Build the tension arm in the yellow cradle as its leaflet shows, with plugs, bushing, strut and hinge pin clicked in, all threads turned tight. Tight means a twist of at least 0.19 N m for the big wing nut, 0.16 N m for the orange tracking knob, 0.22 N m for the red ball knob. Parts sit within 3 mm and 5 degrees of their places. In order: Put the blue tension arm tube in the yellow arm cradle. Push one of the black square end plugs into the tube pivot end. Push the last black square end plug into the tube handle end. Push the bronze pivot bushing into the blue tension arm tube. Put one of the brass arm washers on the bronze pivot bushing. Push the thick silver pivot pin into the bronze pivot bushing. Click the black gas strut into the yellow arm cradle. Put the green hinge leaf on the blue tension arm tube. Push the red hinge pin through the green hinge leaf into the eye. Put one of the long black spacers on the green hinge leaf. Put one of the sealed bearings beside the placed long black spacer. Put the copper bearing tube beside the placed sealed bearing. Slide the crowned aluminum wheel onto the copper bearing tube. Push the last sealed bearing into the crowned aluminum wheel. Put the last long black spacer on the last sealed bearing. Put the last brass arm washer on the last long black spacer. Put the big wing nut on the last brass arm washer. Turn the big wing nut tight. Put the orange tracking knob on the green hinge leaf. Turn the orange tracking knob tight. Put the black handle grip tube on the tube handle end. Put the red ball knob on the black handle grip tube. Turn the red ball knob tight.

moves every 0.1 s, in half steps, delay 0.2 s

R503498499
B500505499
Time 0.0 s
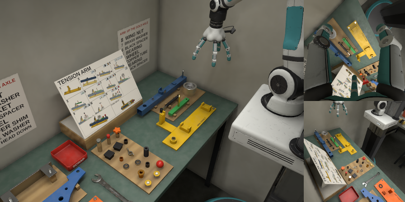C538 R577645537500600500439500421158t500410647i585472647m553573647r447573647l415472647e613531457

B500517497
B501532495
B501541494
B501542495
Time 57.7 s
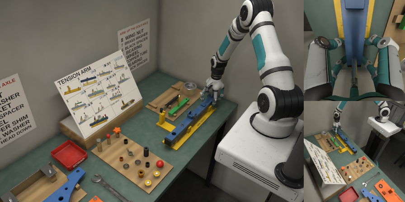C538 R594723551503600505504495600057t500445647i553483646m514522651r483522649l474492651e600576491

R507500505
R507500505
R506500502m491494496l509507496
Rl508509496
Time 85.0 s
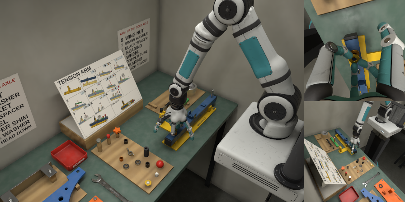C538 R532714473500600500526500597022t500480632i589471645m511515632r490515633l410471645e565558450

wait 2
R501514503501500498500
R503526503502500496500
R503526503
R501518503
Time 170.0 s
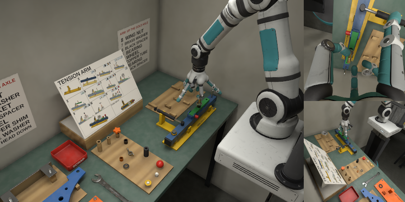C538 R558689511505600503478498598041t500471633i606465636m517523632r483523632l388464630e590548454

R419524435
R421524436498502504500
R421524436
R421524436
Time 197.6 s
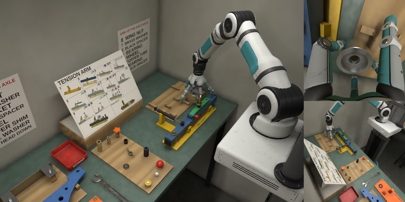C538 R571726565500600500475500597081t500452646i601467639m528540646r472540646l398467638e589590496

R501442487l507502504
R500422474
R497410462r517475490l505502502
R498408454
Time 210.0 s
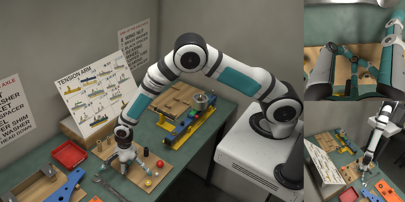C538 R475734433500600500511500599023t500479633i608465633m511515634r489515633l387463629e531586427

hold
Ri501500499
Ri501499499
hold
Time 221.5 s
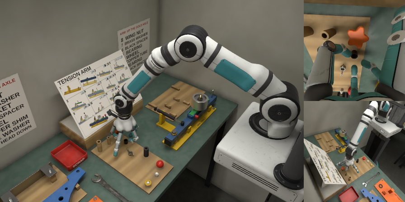C538 R472729471500600500600500499035t500476633i613464629m515521633r485521633l387463629e536588447

R502508501t500504500m497496500r503496500
Rt500505500m497496500r503496500
Rt500505500m497496500r503496500
Rt500505500m497495500r503496500
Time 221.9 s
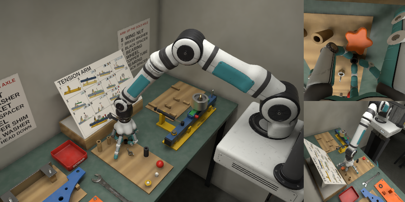C538 R472733471500600500600500499024t500481633i613464629m512516633r488516633l387463629e534591448

Rt500505500m497495500r503496500
Rt500502498m499498498r501498498
Rt500505495i496501504m497495495r503496496l503501503
Rt500509492i494502505m495493492r505493493l505502505
Rt500510492i494502505m494492493l506502505
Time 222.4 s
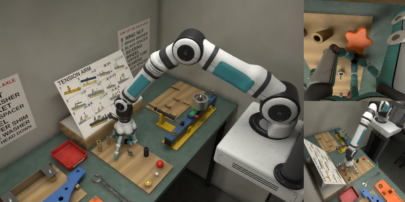C538 R472732471500600500600500499016t500485634i613464629m510513634r490513634l387463629e534591448

Ri494502505r506493494l506502505
Ri494502505l506502505
Ri494502505l506502505
R502494501i494502504l506502504
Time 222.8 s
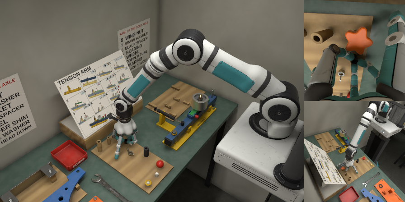C538 R472733471500600500600500499014t500486632i606466635m509513632r490513632l393465634e534591448

R504482502i494502504l506502504
R511468505i495501503l506502504
R531454515502498501500i495501503l507502504
R553448524500496500500
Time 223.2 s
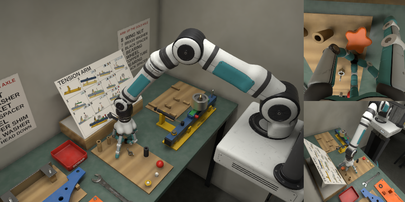C538 R472731471500600500600500499014t500486632i599468640m509513632r490513632l401468640e534590447

R570452534500496500500
R581460540500496500500i498501501l503501501
R584462542500494500500
R586462543501494498500i498501501l503501501
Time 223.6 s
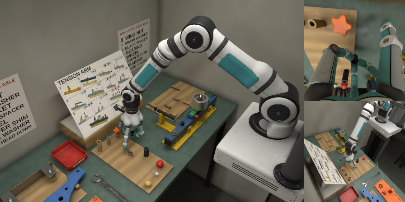C538 R482721476499600500600501502014t500486632i595469643m509513632r490513632l407469643e542579449

R586462543501496498500
R584462542498496499500
R584460542498494499500i498501501
R586462543501494498500
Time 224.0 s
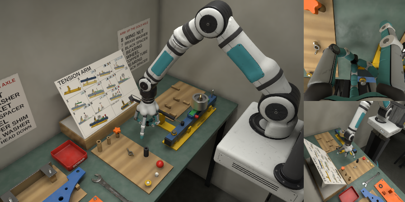C538 R501713485499600500600501506014t500486632i593470644m509513632r490513632l410471645e553568453

R586462543501494498500
R584462542
R584462542501496498500
R586462543501494498500
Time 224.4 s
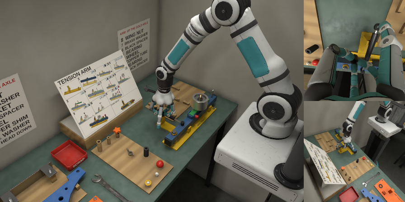C538 R519705494499600500599501510014t500486632i591471645m509513632r490513632l411471645e566560456

R587462541501494498500
R585462540500496500500
R584462542500496500500
R584462542501494498500
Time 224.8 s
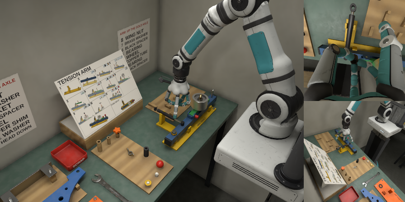C538 R538697504499600500599501514014t500486632i591471645m509513632r490513632l411471645e579553456

R579464540501494498500
R572468535501496498500
R561474530501496498500
R549478523
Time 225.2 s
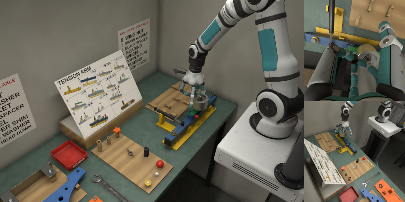C538 R556689513499600500598501518014t500486632i591471645m509513632r490513632l411471645e590549455

R535484515
R522490509
R511494505
hold
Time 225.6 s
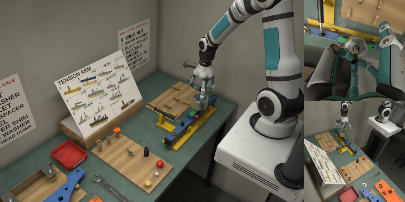C538 R567684518499600500598501520014t500486632i591471645m509513632r490513632l411471645e595547454

hold
R501500498500498500500
hold
R501498498
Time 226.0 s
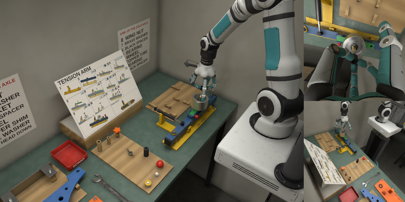C538 R568683519500600500598500520014t500486632i591471645m509513632r490513632l411471645e595547454

hold
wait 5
R502500496
hold
hold
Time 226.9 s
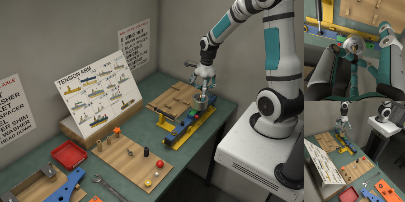C538 R568684519500600500598500521014t500486632i591471645m509513632r490513632l411471645e595547454

hold
R502512501499500502500
R500526500498500504500
R500530500500500504500
R500526500500500504500
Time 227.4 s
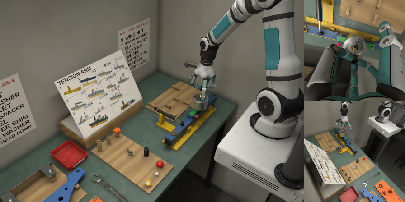C538 R568685519499600500598501520014t500486632i591471645m509513632r490513632l411471645e595547455

R503520499
R503518499
R501522498
R501524498
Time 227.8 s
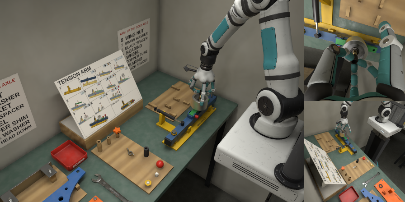C538 R568691519497600499598503521014t500486632i591471645m509513632r490513632l411471645e594550459

R501522498
R501518498
R501516498
R501512498
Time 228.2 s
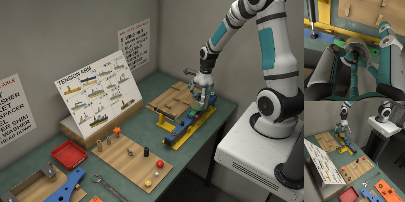C538 R568696519497600499598503520015t500486632i591471645m509513632r490513632l411471645e592552462

R501506498
hold
hold
Rt500507495i499500500m496494496r505495496
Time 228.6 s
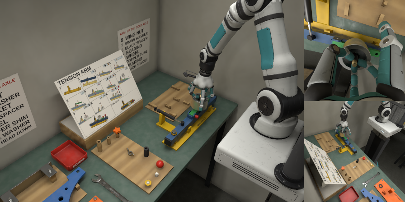C538 R568699519497600499598503520015t500486632i591471645m509513632r490513632l411471645e592553464

R501498498500502500500t500502499m498498499r502498499
Rt500499500i501500500m500501500r499500500
Ri501500500r499500500
Rt500499499m500501499r499501499
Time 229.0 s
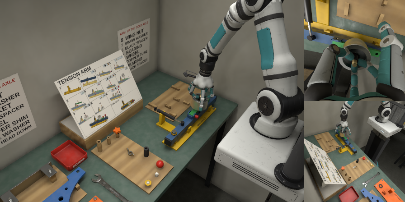C538 R568699519497600500598503520016t500485633i590471645m509513633r490513632l411471645e592553464

Rm501501499
Rt500497500m502502500r498503500
Rt500493500i507498496m504505500r496506500l492498496
Ri512496492l487496493
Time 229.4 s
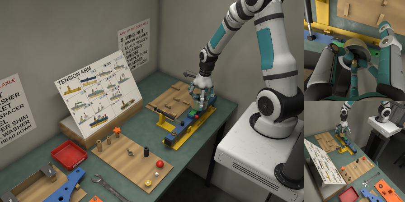C538 R568699519497600499598503520019t500484632i591471645m510515632r489515632l411471645e592553464

Ri516494489m502503500r499502500l487496492
R503496499i512496491l487496491
R503480499t500496500i510497492m502503500r498502500l489497492
R500462496500498500500t500492500i506498495m504506500r496506500l492497493
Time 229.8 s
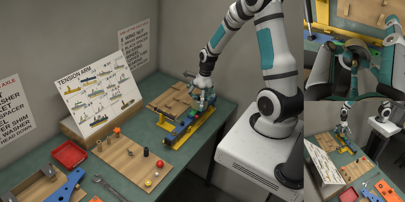C538 R568699519497600499598503520031t500477632i604466636m514519632r486519632l398467638e592553464

R490444478500494500500t500491501m505507501r495507501l495498496
R476438459500488500500i502499498m504505501
R462464436500480500500l496499496
R452500417500472500500l497499497
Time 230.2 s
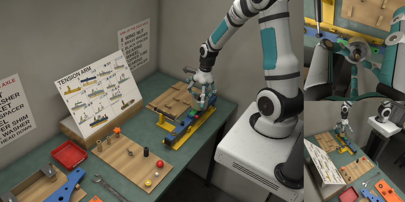C538 R566690516497600500597503523045t500469633i612464630m518525633r482525632l390464632e593549458

R448520413500470500500
R448526413500472500500l497499497
R448530411500472500500
R448530411500470500500
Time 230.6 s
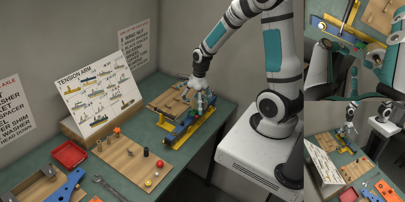C538 R555690498497600500591502542049t500467633i613463629m519526633r481526633l389464631e591546449

R448528413500470500500
R448528413499472502500
R448530411499472502500
R448530413500470500500
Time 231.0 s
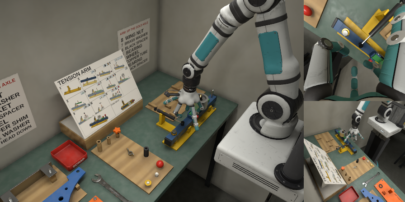C538 R543697479499600500579501562049t500467633i613463629m519526633r481526633l388463630e583546444

R448528413500470500500
R448528413499472502500
R448528413499472502500
R448528413497472501500
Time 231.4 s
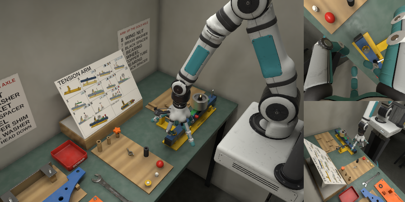C538 R531703459499600501563500578049t500467633i613463629m519526633r481526633l388463630e573549439

R448530413497470501500
R446530412499470502500
R446528412500472500500
R448528413498472499500
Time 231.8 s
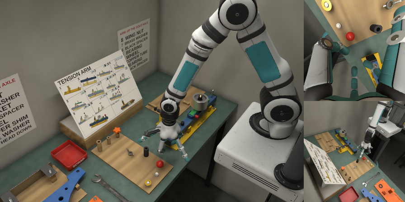C538 R519710440499600500544500590049t500467633i613463629m519526633r481526633l388463630e561554432

R451528416497472501500
R454526424499474502500
R462522436499478502500
R470518448497482501500
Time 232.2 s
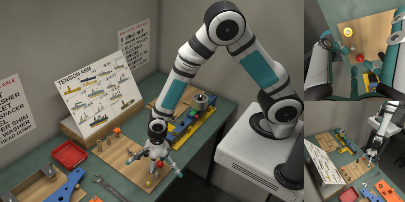C538 R507717421500600501524499597049t500467633i613463629m519526633r481526633l388463630e551561421

R480514465497488501500
R489510480500494500500
R497504492
hold
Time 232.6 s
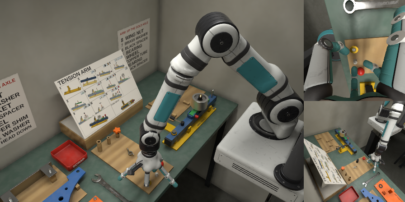C538 R500721411500600500512500599049t500467633i613463629m519526633r481526633l388463630e545566414

hold
hold
R503498499
hold
hold
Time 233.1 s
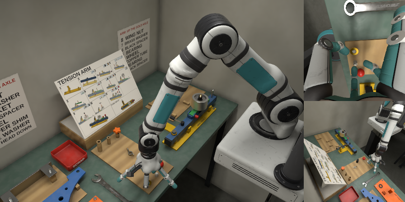C538 R500721410500600500512500599049t500467633i613463629m519526633r481526633l388463630e545567414

hold
hold
hold
R503498503
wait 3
R503512499t500503500m498497500r502497500l499500499
R504526502499498502500t500505500m497496500r503496500
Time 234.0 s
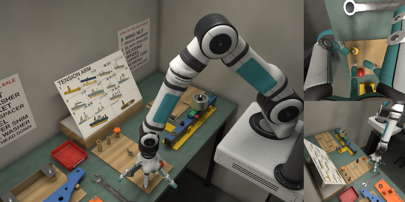C538 R500721411500600500512500599049t500467633i613463629m519526633r481526633l388463630e545567414

R504536502
R502538501m497496499r503496499
R502530501m497495500r503496500
R504518502t500504500m497495500r503496500
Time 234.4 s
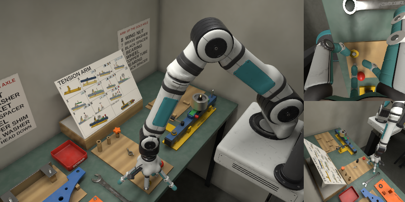C538 R500727411499600500511500599041t500472633i613463629m517523633r483523633l389464631e542571414

R504508500t500506500m497496500r503496500
Rm496495500r503496500
R502498501498500499500t500505500m496496500r503496500
Rt500505500m497495500r503496500
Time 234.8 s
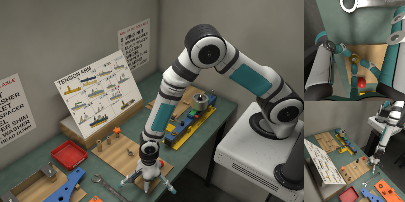C538 R500732411499600500511500599031t500476633i613463629m513518633r487518633l389464631e539574414

R502498501500500500500t500503500m497495500r503496500
Rt500502498i499500501m499498498r501498498
Rt500503496i495502504m498497496r502497496l501500501
Ri494502505l503501503
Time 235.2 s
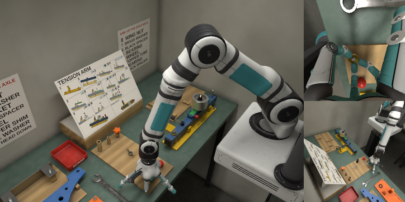C538 R500732411500600499511501599023t500479634i613463629m510514634r489516634l389464631e539574414

Rt500504497i494502505r502497498l504501504
Ri494502505r502497498l506502505
Rt500505497i494502505m498497498l506502505
Ri494502504l505502503
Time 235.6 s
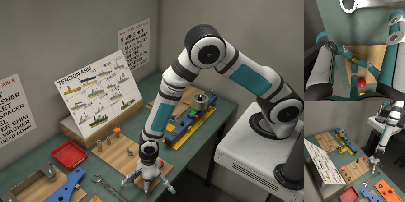C538 R500732411500600500511500599022t500479632i607465634m510514632r489515632l392465633e538575414

Ri494502504r502496498l503501502
Ri494502504l502501502
Ri493502504l506502503
Ri493502504l503501502
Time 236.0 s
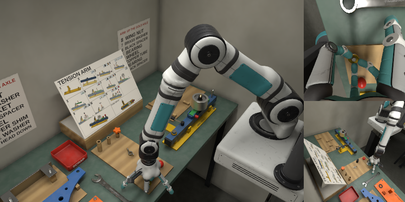C538 R500732411500600500511500599022t500479632i600468639m510514633r489515632l399467639e539574414

Rl500500499
Ri496502502
hold
R504496502
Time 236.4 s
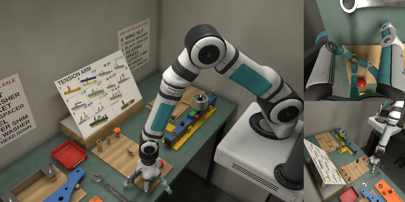C538 R500732411500600500511500599022t500479632i592470644m510514633r489515632l405469643e539574414

R506482502
R509464510
R522454531
R536452554
R546456571
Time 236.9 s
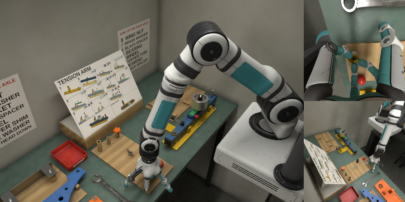C538 R501728412500600500511500599022t500479632i590471645m510514633r489515633l405469643e541571414

R551462580
R554466583
R555466586
R555466586
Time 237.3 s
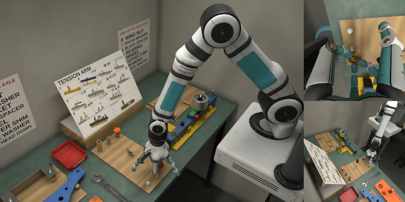C538 R510719426499600499511501599022t500479632i590471645m510514633r489515633l405469643e550562424

R556468584
R556468584i499500500r501495497
R555468586
R555468586
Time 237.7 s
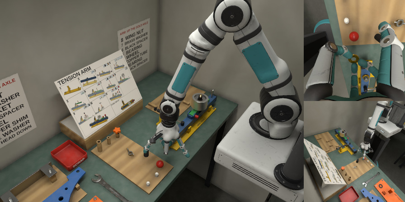C538 R522712445499600499511501599022t500479632i590471645m510514633r489515633l405469643e560555434

R555466586
R555466586
R555468586
R555468586
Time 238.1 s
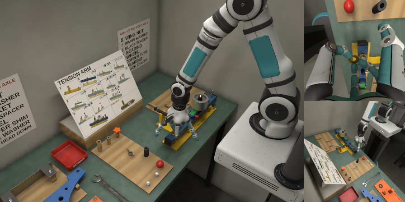C538 R533705464499600499511501599022t500479632i589471645m510514633r489515633l405469643e572550442

R555466586503500499500
R555466586
R555468586
R552468587
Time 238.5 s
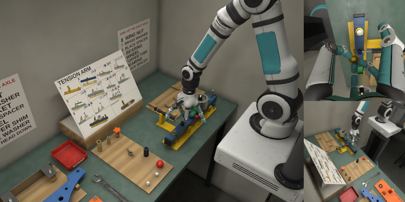C538 R545698483499600499511501599022t500479632i589471645m510514633r489515633l405469643e583547446

R553468585
R552468583
R548470577
R540478565
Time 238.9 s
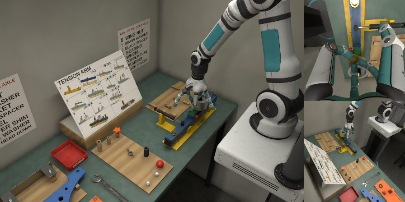C538 R557691501499600499511501599022t500479633i589471645m510514633r489515633l405469643e590546450

R533486551
R525492534
R515496521
R507498509
